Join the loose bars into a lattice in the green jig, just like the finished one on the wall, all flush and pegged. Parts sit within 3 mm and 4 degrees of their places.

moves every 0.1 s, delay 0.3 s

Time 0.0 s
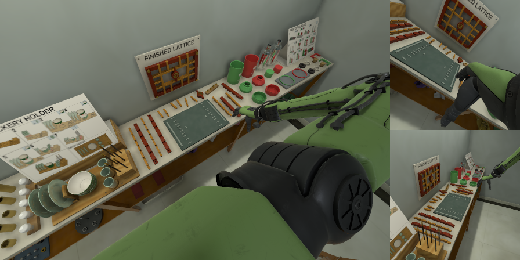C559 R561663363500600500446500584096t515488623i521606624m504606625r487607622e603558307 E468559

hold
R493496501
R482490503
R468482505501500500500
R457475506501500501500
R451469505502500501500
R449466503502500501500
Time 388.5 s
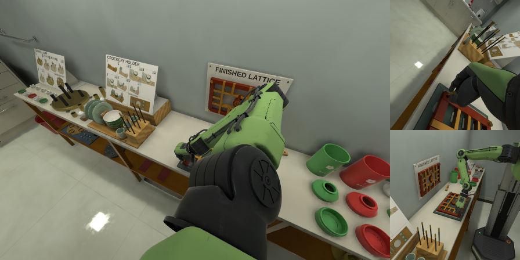C548 R484667352510599511412504547006t515534624i524554625m506557625r490538562e555568344 E435548

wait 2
R500501499
R500505499e499504501
R500508500e498506502
R499506500e498505502
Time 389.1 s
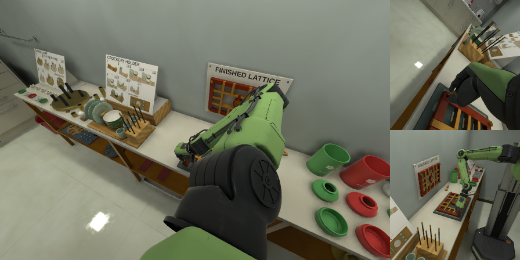C548 R484667352510599511412503547006t515534624i524554625m506557625r490538562e555568344 E435548

Re500501500
hold
hold
hold
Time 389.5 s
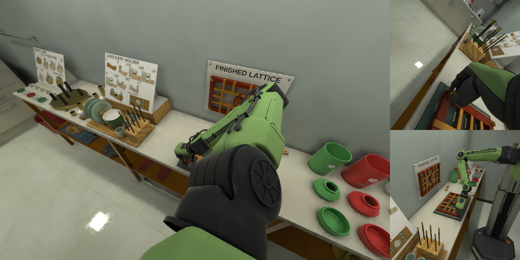C548 R484667352510599511412504547006t515534624i524554625m506557625r490538562e555568344 E435548

R500500500
R500503500e500502500
R500507500e499506500
R500509500e499508501
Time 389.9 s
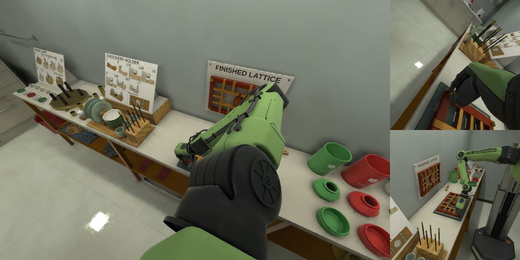C548 R484667352510599511412503547006t515534624i524554625m506557625r490538562e555568344 E435548

R500506500e499506501
hold
hold
Rt501510497r500499501
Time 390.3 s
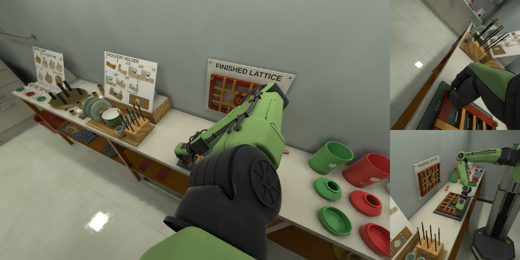C548 R484667352510599511412504547006t515534624i524554625m506557625r490538562e555568344 E435548

Rt500504499i499498499m500498499r500499500
Rt500499500i500501500m500501500r500501500
Rt500498500i500502500m500502500r500501499
Rt500497500i500503500m500503500
Rt500496500i500504500m500504500
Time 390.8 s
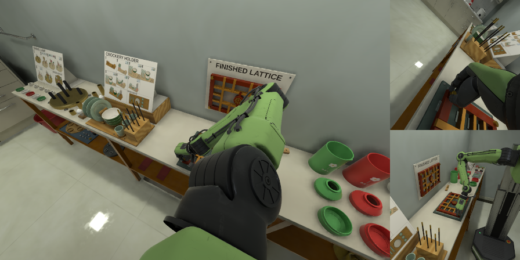C548 R484667352510599511412504547007t515534624i524554625m506558625r490537563e555568344 E435548

Rt500493500i500511500m500508500r500500502
Rt500496500i500510500r500501503
Rt500497500r500502503
Rr500502502
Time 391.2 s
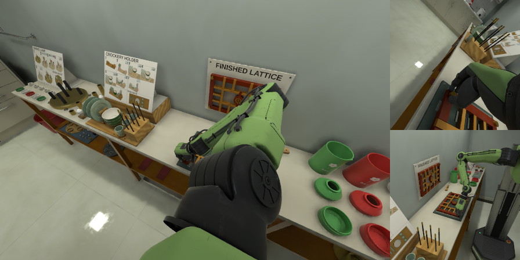C548 R484667352510599511412504547014t515531624i524558625m506561626r490538562e555568344 E435548

hold
Rr500500501
hold
hold
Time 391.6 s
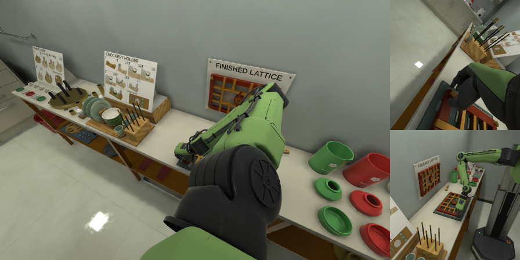C548 R484667352510599511412504547027t515526624i524567625m506568626r490540565e555568344 E435548

R500499500
R500493500e500493500
R500485499e500485500
R500478499e499478501
R501478499e500477500
R501482500e501482499
R501490500e501490499
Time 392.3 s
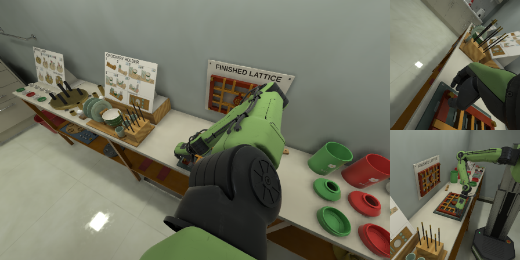C548 R484667352510599511412504547027t515526624i524568625m506568626r490540566e555568344 E435548

hold
hold
R499500500
Rt500498501i499503501m500499499
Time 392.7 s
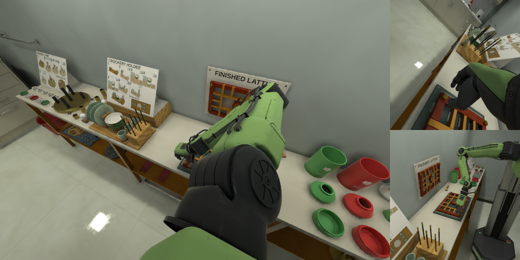C548 R484667352510599511412504547027t515526624i524568625m506568626r490540566e555568344 E435548

Rt500489502i498514502m499488491
Rt500476502i495525502m499480475
Rt501470499i496531498m500478458
Rt501474497i495523496m500489462
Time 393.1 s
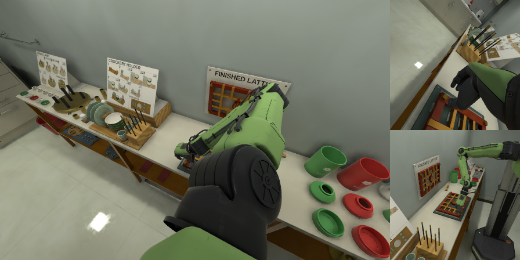C548 R484667352510599511412503547028t515525624i524568626m506567625r490540566e555569344 E435548

Ri497513497m501497480
Rt500493498i496505498m501499493
Rm501500496
Rt499504501i498499500
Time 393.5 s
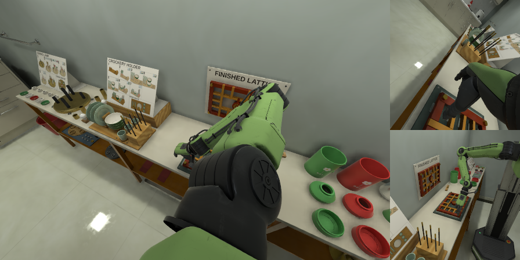C548 R484667352510599511412503547062t515495625i519601625m505543583r490540566e555569344 E435548

Rt500514501i500492501
Rt500516501i500488501
Rt500512500i500491500
Rt500511500i500495499
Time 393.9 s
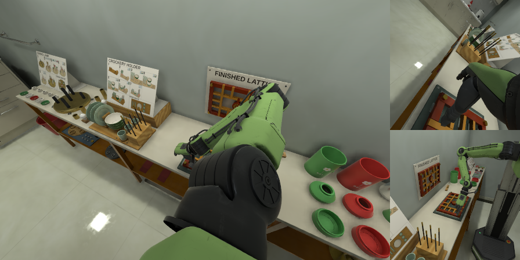C548 R484667352510599511412503547069t515489623i515603625m506543575r490540566e555569344 E435548

Rt500514500i500493499
Rt500513500i500490500
Rt500511500i500490500
Rt500509500i500489500
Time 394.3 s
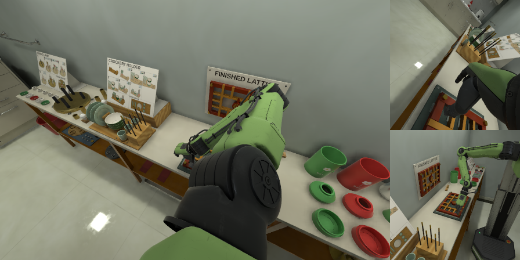C548 R484667352510599511412503547045t515506624i515590626m506543574r490540566e555569344 E435548

Rt500507500i500488500
Rt500500499i500497499
Rt500499500i500498500
Rt500500499i500497500
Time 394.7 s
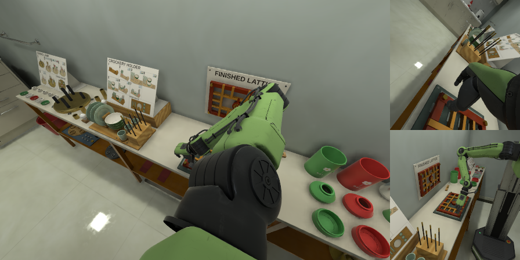C548 R484667352510599511412503547024t515521625i515578626m506543574r490540566e555569344 E435548

Rt500506499i500491499m500500499r500501499
Rt500499500i500498500r500500499
Rt500500501i500498499m500500501r499500500
Rt500504500i500494499m500500499r500500499
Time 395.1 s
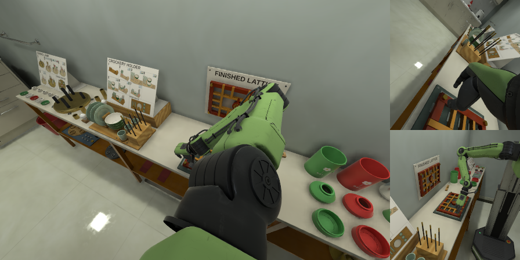C548 R484667352510599511412503547018t515524624i515571626m506543574r490540566e555568344 E435548

Rt500499500i500501500m500500501r500500501
Rt500504499i500497500m499500500r500500501
Rt500499501i500503501m500500501
hold
hold
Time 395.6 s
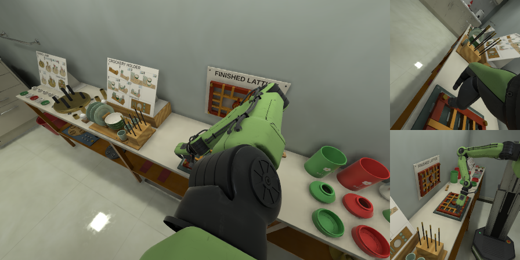C548 R484667352510599511412503547013t515526624i515566625m507543574r490540565e555568344 E435548

B497500500
B491500500
B482500500
B473500500
B464500500
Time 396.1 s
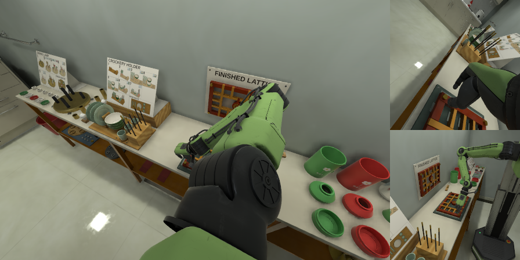C548 R484667351510599511412504547014t515526625i516568626m507543574r490540566e555568343 E435548

B456500500
B450500500
B444500500
B438500500
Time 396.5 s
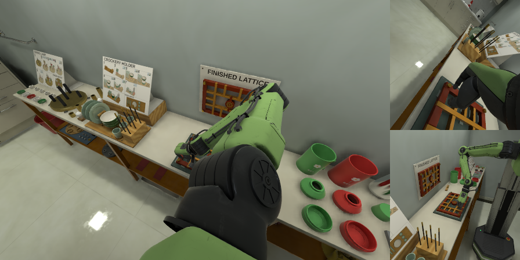C548 R484667352510599511412504547014t515526625i516568626m507543574r490540566e553568344 E435548

B433500500
B430500500
B428500500
B427500500
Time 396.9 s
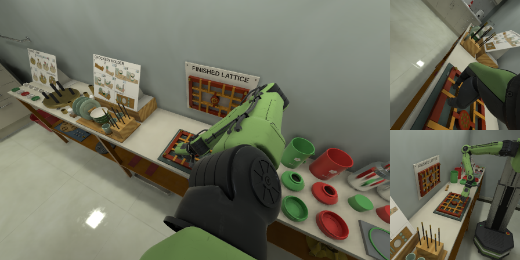C548 R484667351510599511412504547014t515526625i516568626m507543574r490540566e552568345 E435548

B428500500
B429500499
B431500499
B434500500
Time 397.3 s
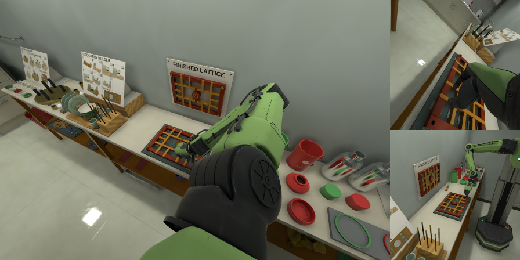C548 R484667352510599511412503547014t515526625i516568626m507543574r490540566e552569345 E435548

B439500500
B444500500
B450500500
B457500500
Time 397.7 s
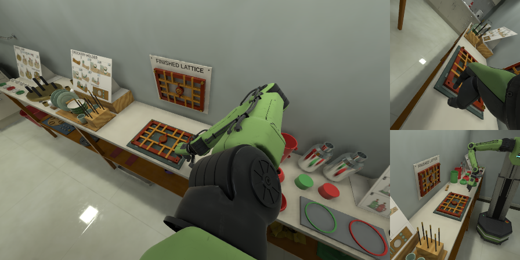C548 R484667352510599511412503547014t515526625i516568626m507543574r490540566e552569345 E435548

B466500500
B474500500
B483500500
B491500500
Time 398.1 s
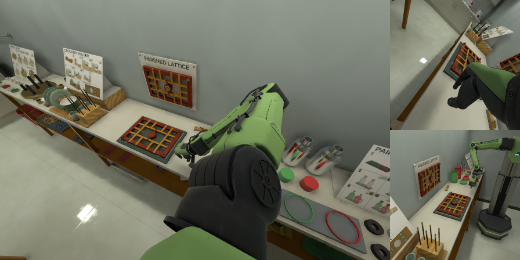C548 R484667352509599511412503547014t515526625i516568626m507543574r490540566e553569345 E435548

hold
hold
hold
hold
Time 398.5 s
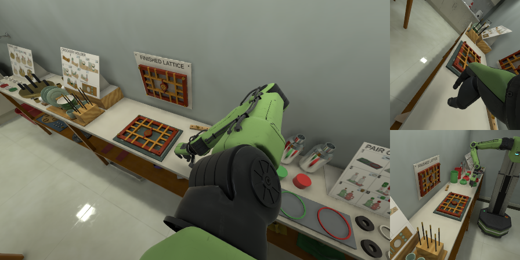C548 R484667352509599511412503547014t515526625i516568626m507543574r490540566e555569344 E435548

hold
R500500508500506502500
R500501517499513504500
R501501527499520506500
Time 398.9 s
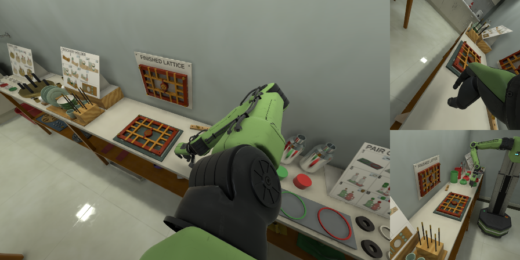C548 R484667352510599511412503547014t515526625i516568626m507543574r490540566e555569344 E435548

R502501534498525508500
R503500537499527510500e503509496
R504499538499527511500e505512493
R506499537499527512500e505512493
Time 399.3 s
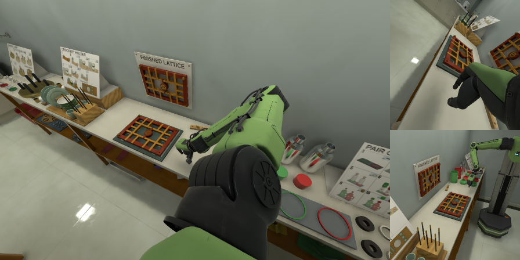C548 R484668360505600508424499564014t515526625i516568626m507543574r490540566e556570343 E435548

R507498536500527512500
R508497536500527512500
R509497535500527513500
R510497534501527514500
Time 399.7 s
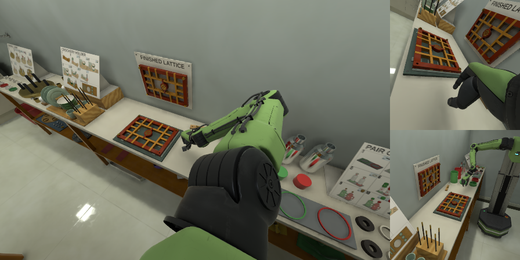C548 R486667376491599506456491589014t515526625i516568626m507543574r490540566e556573342 E435548

R511496533501526514500
R513495533502526514500
R513495533502526515500
R513495531502525515500
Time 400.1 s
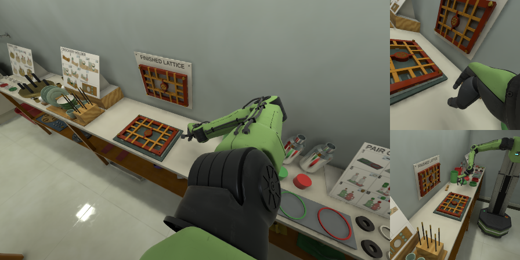C548 R489666390476596513495486599014t515526625i516568626m507543574r490540566e557577340 E435548

R514494531503524515500
R515493530503525516500
R515493529504525516500
R516493528504524516500
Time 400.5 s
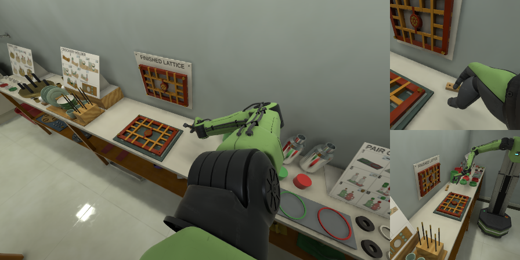C548 R495664404463589527534487593014t515526625i516568626m507543574r490540566e556582338 E435548

R516493526504523516500
R512494519504517512500
R507496511502510507500
R503497505501505503500
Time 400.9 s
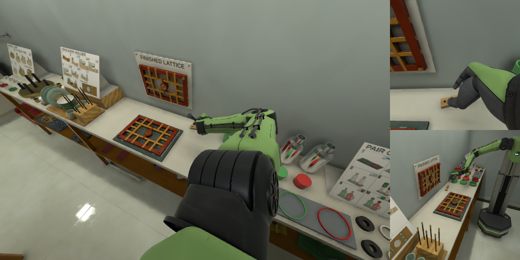C548 R501661417455577546567495574014t515526625i516568626m507543574r490540566e554587337 E435548

R502498502501503501500
hold
hold
hold
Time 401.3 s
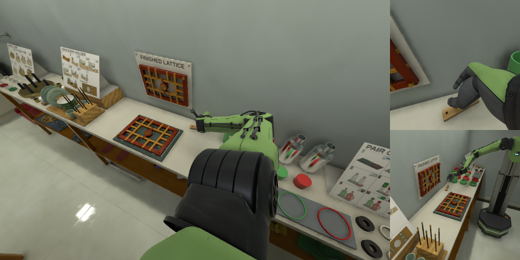C548 R504660422455571554577500564014t515526625i516568626m507543574r490540566e553590337 E435548

R500502500
R500509500e500508500
R500517499e501517501
R500524499e500523500
R499525500e500525499
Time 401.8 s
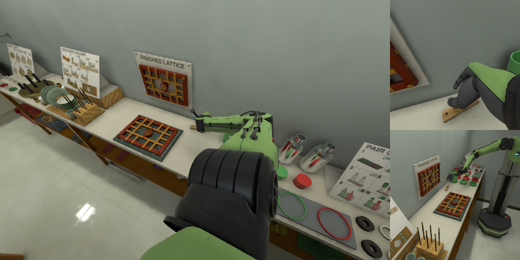C548 R504660422455571555577500563014t515526625i516568626m507543574r490540566e552590337 E435548

R499522500e500522500
R500514500e500514500
R500506500
hold
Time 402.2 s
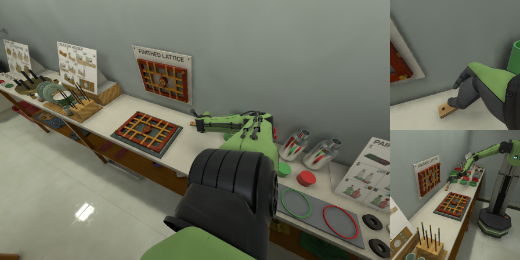C548 R504660422455571555577500563014t515526625i516568626m507543574r490540566e553589336 E435548

hold
hold
hold
hold
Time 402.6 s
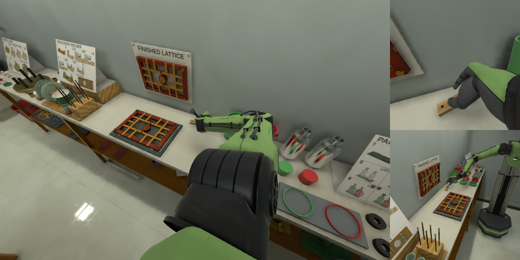C548 R504660422455571555577500563014t515526625i516568626m507543574r490540566e553590337 E435548

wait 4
R500502499
R500509499e501508500
R500515500e501515501
R500517500e501516501
R500510500
hold
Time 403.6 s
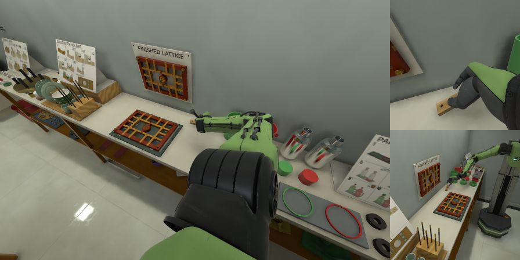C548 R504660422455571555577500563014t515526625i516568626m507543574r490540566e553590337 E435548

hold
hold
hold
R501500501
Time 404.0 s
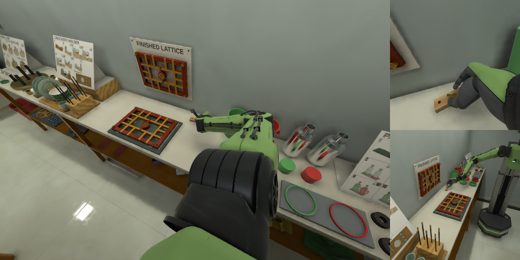C548 R504660422455571555577500563014t515526625i516568626m507543574r490540566e553590336 E435548

R501500501
R501500501
hold
hold
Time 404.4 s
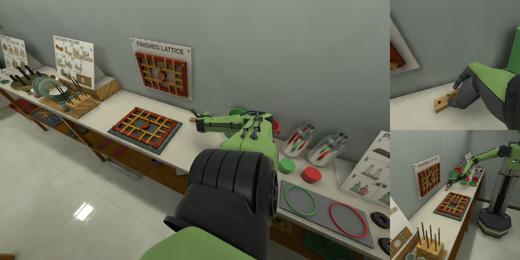C548 R504660422455571555577500563014t515526625i516568626m507543574r490540566e553590337 E435548

hold
R500501499
R500507499e501506500
R500512500e501511501
R500511500e500511500
hold
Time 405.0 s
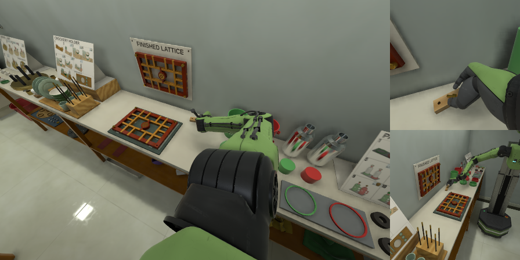C548 R505660422455571555577500563014t515526625i516568626m507543574r490540566e553590337 E435548

hold
Ri499500500
hold
hold
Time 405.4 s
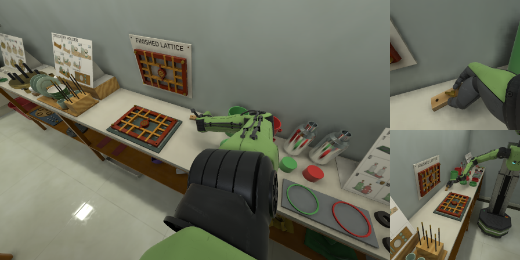C548 R505660422455571555577500563014t515526625i516567626m507543574r490540566e553590337 E435548

Rt500507500i500494500
hold
Rt500507500i501494500
Rt500507500i501494500
Rt500506499i501494500
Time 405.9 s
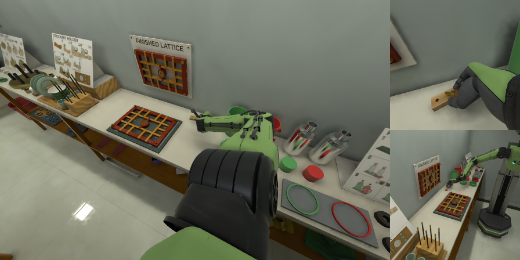C548 R505660422455571555577500563013t515527625i515567626m507543574r490540566e553590337 E435548

Rt500504499i500497499
Rt501507497i501493497m500500498r500500498
Rt501510496i502490496m500500497r500500497
Rm500500497r500500497
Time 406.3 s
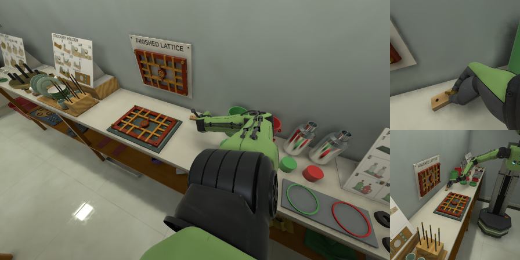C548 R505660422455571555577500563003t515534625i516561626m507543574r490540566e553590337 E435548

Rm500500497r500500497
Rm500500497r500500497
Rm500500497r500500497
hold
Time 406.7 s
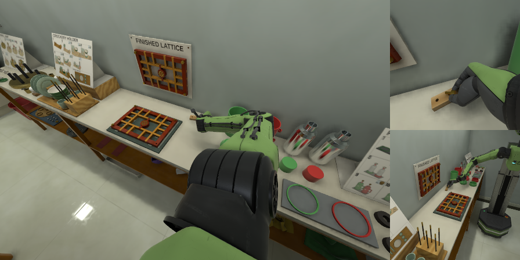C548 R505660422455571555577500563002t515534624i516560625m507543571r490540563e553590337 E435548

Rm500500498r500499500
hold
hold
Rr500499501
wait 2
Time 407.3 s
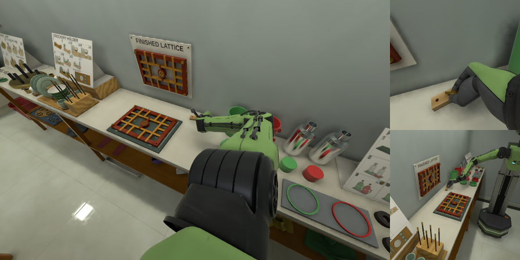C548 R505660422455571555577500563002t515535624i516560625m507544567r490539561e553590337 E435548

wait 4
R500499500
R500493500e500493500
R500485500e500485500
R500478500e500478500
R500477499e500477500
R500481499e500481500
R500490500e499490499
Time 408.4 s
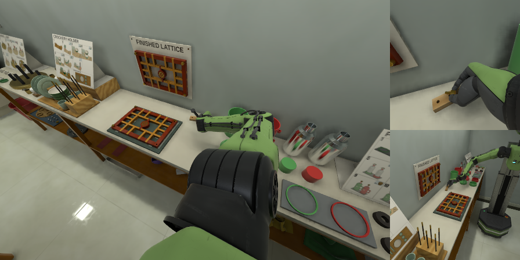C548 R505659422455571555577500563002t515535624i516560625m507544567r490538561e553589337 E435548

hold
hold
hold
hold
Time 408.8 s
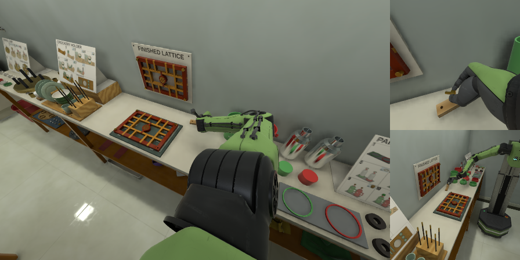C548 R505660422455571555577500563002t515535624i516560625m507544567r490538561e553590337 E435548

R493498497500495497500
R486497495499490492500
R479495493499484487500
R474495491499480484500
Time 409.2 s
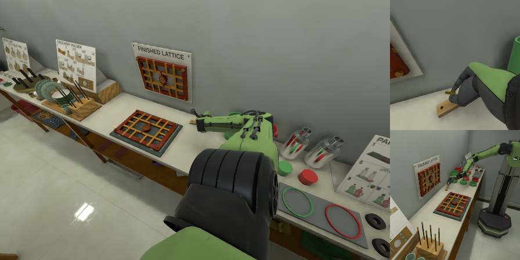C548 R505660422455571554577499564002t515535624i516560625m507544567r490538561e553590337 E435548

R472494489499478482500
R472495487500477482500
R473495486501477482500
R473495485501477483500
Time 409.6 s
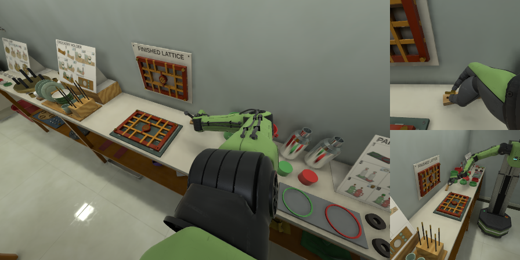C548 R495658418458580543558487581002t515535624i516560625m507544567r490538561e552589337 E435548

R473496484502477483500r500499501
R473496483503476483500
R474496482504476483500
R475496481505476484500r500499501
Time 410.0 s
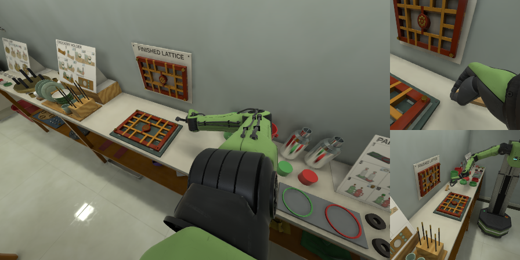C548 R484657412468589532523475594000t516541622i517553623m507543567r490538561e551589338 E435548

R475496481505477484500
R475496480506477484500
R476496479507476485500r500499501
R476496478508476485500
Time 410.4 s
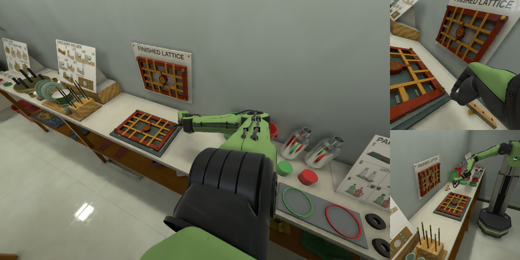C548 R474655404481594528483468593000t516541622i517553623m507543567r490537563e550590338 E435548

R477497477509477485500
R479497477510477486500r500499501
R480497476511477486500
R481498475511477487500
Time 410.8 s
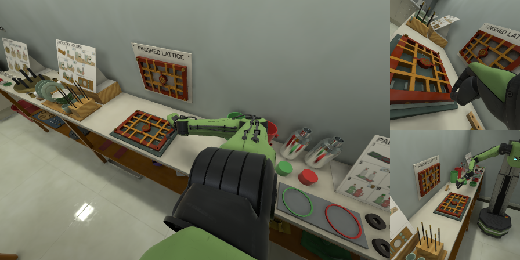C548 R464653396492593535446467577000t516541622i517553623m507543567r490536564e549594336 E435548

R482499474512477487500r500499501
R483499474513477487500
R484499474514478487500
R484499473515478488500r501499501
